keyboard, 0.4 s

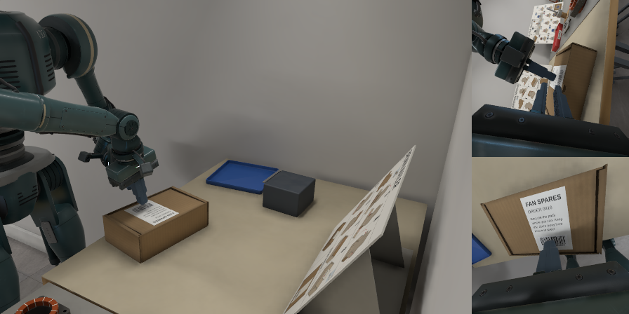R -217 462 877, 11 97 22, -62 24 -75, 0. L -261 450 944, 53 13 -84, -11 99 9, 14. Base. Camera 1408, 1 37 93, 100 -3 0

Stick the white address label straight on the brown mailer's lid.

R> r2
